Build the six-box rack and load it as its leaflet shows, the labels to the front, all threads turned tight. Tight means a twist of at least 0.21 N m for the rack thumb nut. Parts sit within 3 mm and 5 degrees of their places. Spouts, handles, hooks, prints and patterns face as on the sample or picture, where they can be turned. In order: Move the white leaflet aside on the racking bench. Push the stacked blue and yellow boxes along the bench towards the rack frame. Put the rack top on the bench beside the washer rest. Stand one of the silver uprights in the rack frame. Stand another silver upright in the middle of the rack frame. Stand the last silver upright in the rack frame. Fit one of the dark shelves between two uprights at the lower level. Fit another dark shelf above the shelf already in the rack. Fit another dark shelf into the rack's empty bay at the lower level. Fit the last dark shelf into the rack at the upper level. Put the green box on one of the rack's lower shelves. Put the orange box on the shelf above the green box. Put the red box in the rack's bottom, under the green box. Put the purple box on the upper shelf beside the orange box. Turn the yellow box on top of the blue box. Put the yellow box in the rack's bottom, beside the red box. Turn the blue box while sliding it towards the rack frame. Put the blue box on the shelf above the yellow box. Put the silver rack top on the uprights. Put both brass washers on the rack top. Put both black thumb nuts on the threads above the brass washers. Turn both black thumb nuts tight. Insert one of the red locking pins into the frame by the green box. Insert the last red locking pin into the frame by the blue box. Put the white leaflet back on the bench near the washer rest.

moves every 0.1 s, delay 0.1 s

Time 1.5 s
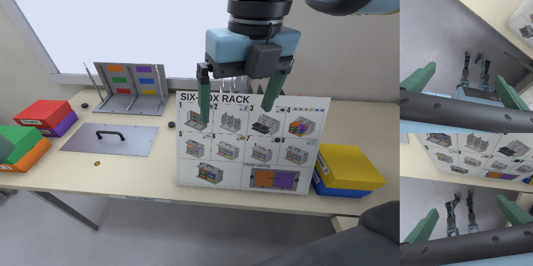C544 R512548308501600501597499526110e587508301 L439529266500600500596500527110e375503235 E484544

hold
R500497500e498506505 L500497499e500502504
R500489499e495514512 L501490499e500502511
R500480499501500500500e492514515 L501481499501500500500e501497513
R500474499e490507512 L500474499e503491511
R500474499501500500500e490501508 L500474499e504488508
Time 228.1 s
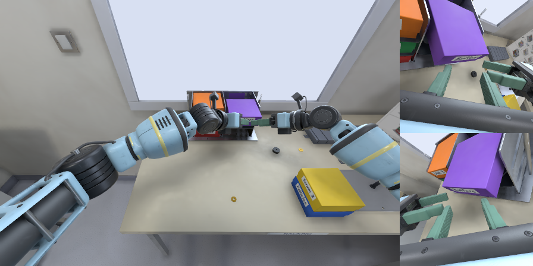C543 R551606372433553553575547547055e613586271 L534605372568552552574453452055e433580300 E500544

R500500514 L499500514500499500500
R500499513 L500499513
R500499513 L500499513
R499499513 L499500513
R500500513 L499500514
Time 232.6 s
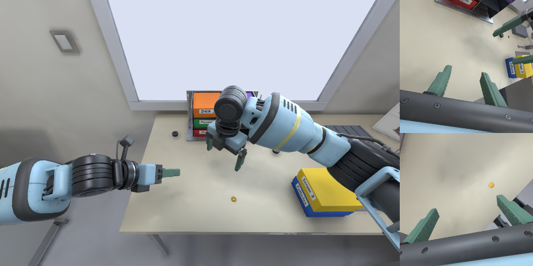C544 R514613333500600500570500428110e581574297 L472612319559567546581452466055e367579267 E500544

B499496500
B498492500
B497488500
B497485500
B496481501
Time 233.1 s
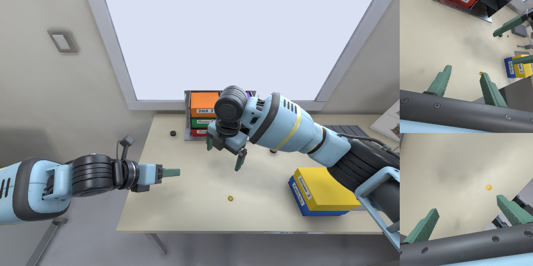C543 R514613333500600500570500428110e581574297 L472612319559567545581452466055e367579268 E500544

B495478501
B494475500
B494473500
B494470501
B493468501
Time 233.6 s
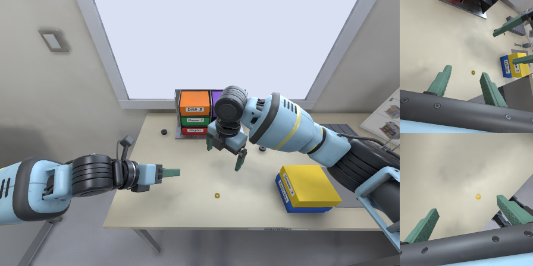C543 R514613333500600500570500428110e581574297 L472612319559567545581452466055e368579268 E500544

B492466500
B492465500
B492464501
R500500500499500500500 B492462501
B492461501
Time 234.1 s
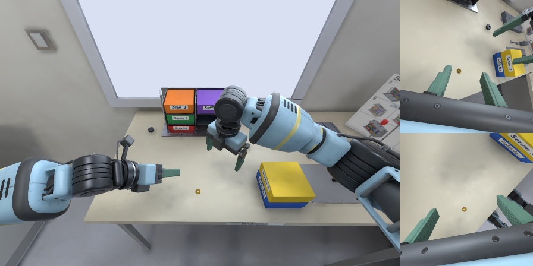C544 R515613333500600500570500428110e581574297 L472612319559567545581452466055e368579267 E500544

B491461501
R500500500 B491461500
B491462500
B492463501
B492463501
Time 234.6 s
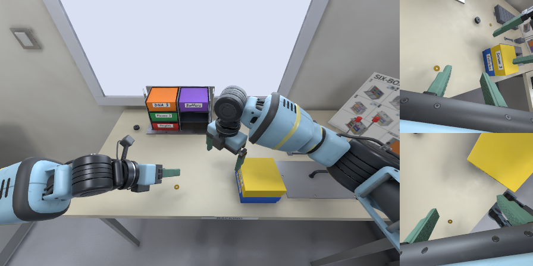C543 R514613333500600500570500428110e581574297 L472612319559567545581452466055e367579268 E500544

B492465501
R500500500 B493467500
B493468500
B494471501
B494473501
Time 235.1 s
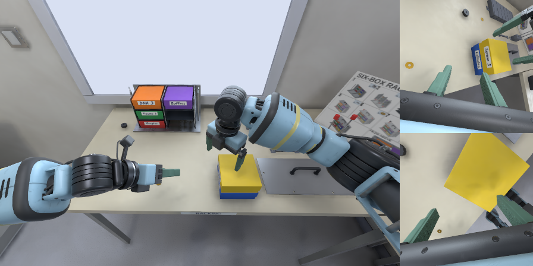C544 R514613333500600500570500428110e580574297 L472612319559567545581452466055e367579267 E500544

B495476500
B495479500
B496483500
B497486500
B498489500
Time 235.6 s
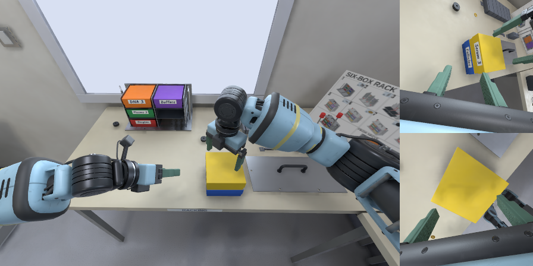C543 R514613333500600500570500428110e580574297 L472612319559567546581452466055e367579268 E500544

B498493501
B499496501
hold
hold
hold
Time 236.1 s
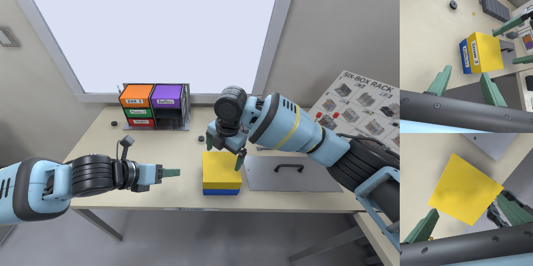C544 R514613333500600500570500428110e581574297 L472612319559567545581452466055e367579267 E500544

hold
R500502500
R499512501e501499500
R499523502e502499500
R499527502e501504499
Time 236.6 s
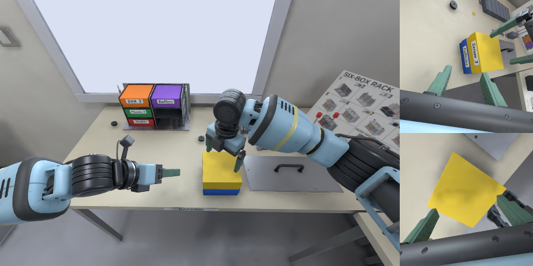C544 R514618333500600500570500428110e581574297 L472612319559567545581452466055e367579267 E500544

R499525502
R499520501
R499514501
R500510500
R501508499499499499500
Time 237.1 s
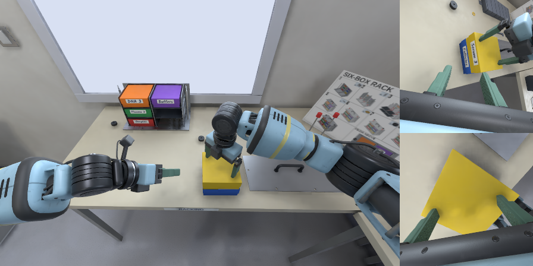C543 R513626335499600501570501428109e580577297 L472612319559567546581452466055e367579268 E500544

R501509499499491499500
R501508499498480499500
R501509498498470500500
R502509498499462499500
R502508499499458499500e501494501
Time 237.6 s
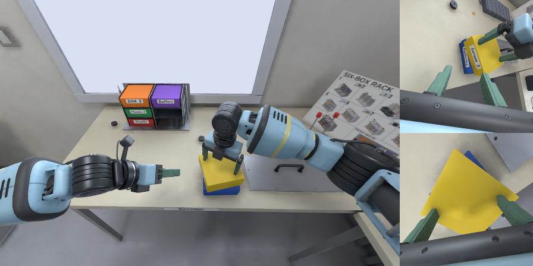C543 R514626335500600501592501462110e581576297 L472612319559567545581452466055e367579268 E500544

R501509499498456499500e501494501
R501508499499456499500e500495501
R501509498499457499500e501497501
R502508499499458499500e500497501
R502509499499460499500e500498501
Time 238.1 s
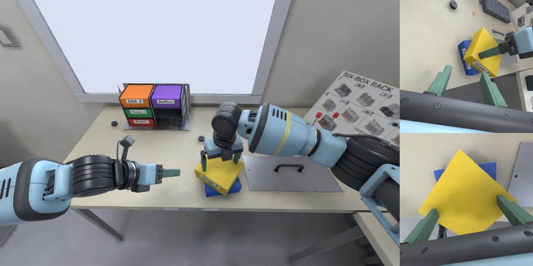C543 R513626335500600501592500539110e581572298 L472612319559567545581452466055e368579268 E500544

R502508500499468499500e500498501
R501508500499477499500
R501509499499487499500
R502509498499495499500
hold
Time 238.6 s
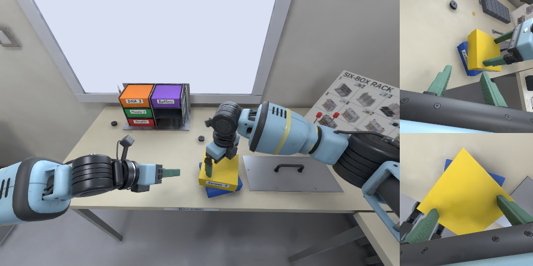C543 R513626335500600501573500569110e582570298 L472612319559567545581452466055e367579268 E500544

hold
R502498498 L504500502500501500500
R502487497500500501460 L509499504500502500500
R504481496504506507460 L513498506500503500500
R507482493508513514460 L516498507500503500500
R509487490509517518466 L520499507500504500500
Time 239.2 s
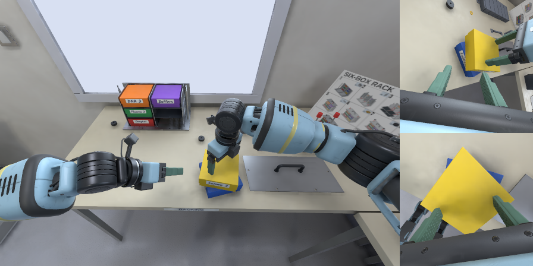C544 R515620333493600505577502564082e590570295 L476611321561567544580452463055e371580272 E500544

R510490490509518519500 L522499508500505500500
R510492491510518519500 L523498510500505500500
R510492491510518519500 L523498510500505500500
R510491491510518519500 L523499509500505500500
R510490491510518519500 L522499508500505500500
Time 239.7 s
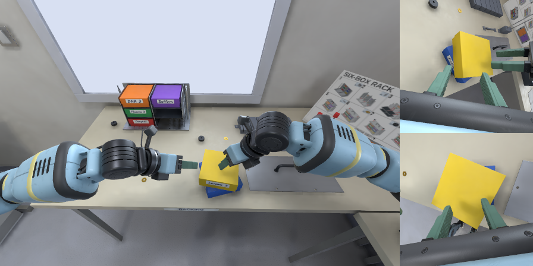C544 R520615328465589530590523538055e611576278 L488610325564567538576452456055e381581281 E500544

R511491492509517519500 L518499507500504500500
R511491493509516518500e525506466 L515499506500503500500e512497510
R508492494507513514500e518504473 L512499505500502500500e509496508
R506495495505509510500e511504481 L509499504501502500500
R503498498503505506500
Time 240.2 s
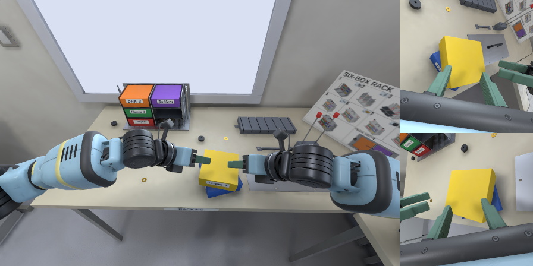C543 R525610324452569555587546518055e623579263 L497609329566567534573452451055e388581287 E500544

R501500499501502502500
R500500500
L500500500
hold
hold
R500501500
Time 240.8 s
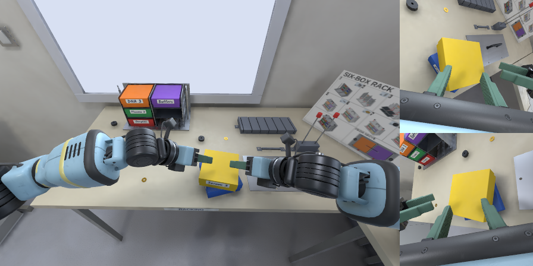C544 R526609323452566558586548517055e623580262 L497609329567566534573452450055e388580286 E500544

hold
R500501500
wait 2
R499512500 L501512499499500499500
R497525501 L501525498
R496534502 L502534497
R495533502 L504532497
R493524501 L507524497
